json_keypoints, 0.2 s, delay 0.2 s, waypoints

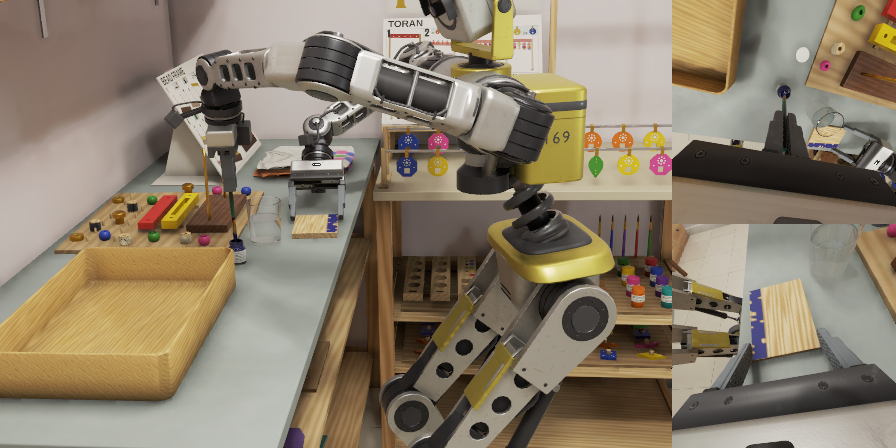R 300 -302 17, 13 73 -67, 98 -18 0, 89. L 479 -67 160, -3 -17 -99, -17 -97 17, 5. Base. Camera 506 1539 591, -13 -94 -31, -99 14 -4
{"right": {"points": [284.0, -389.0, 97.9, 246.4, -291.8, 17.2, 353.5, -311.2, 17.4]}, "left": {"points": [482.4, -46.9, 278.2, 476.5, -79.3, 162.2, 480.9, -54.9, 157.9]}, "base": [0.0, 0.0, 0.000]}

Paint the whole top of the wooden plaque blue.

{"right": {"points": [284.5, -388.4, 98.6, 251.8, -292.2, 17.9, 349.1, -309.7, 18.1]}, "left": {"points": [481.4, -52.5, 246.5, 475.9, -82.7, 130.0, 479.4, -63.3, 126.6]}, "base": [-0.2, 0.0, 0.000]}
